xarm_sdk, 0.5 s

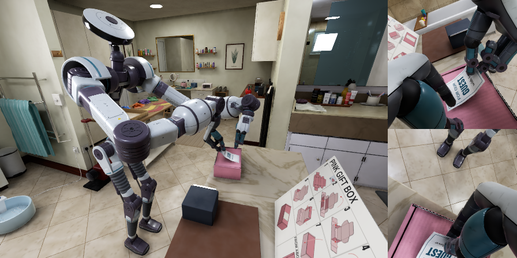R 664 12 123, 61 6 -79, -79 9 -61, 0, tips 22 50 153, 25 66 155, 9 55 82. L 732 90 126, -20 -3 -98, -14 99 0, 11, tips 21 -36 153, 23 -81 155, 8 -54 93. Base. Camera 835 -812 585, -34 86 -38, 93 36 -3
right.set_servo_cartesian([663.7, 11.9, 123.4, -142.3, 6.0, -92.1])
right.set_gripper_position(0)
right.move_thumb(21.8, 49.5, 152.8)
right.move_index(24.8, 66.1, 155.0)
right.move_middle(8.7, 55.1, 81.6)
left.set_servo_cartesian([732.1, 90.1, 126.4, -179.9, -11.7, -172.0])
left.set_gripper_position(81)
left.move_thumb(21.3, -35.6, 153.4)
left.move_index(23.1, -80.5, 155.2)
left.move_middle(8.1, -54.1, 92.7)
base.move(0.0, 0.0, 0.0)

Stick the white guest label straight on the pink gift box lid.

right.set_servo_cartesian([660.5, 11.4, 111.6, -138.7, 6.5, -91.7])
right.move_thumb(23.1, 53.4, 151.6)
right.move_index(25.4, 61.7, 153.7)
right.move_middle(8.8, 55.1, 81.7)
left.set_servo_cartesian([728.9, 79.3, 122.7, -179.9, -11.8, -172.0])
left.set_gripper_position(85)
left.move_thumb(21.6, -35.0, 153.6)
left.move_index(22.9, -80.3, 155.2)
left.move_middle(8.0, -54.1, 92.7)
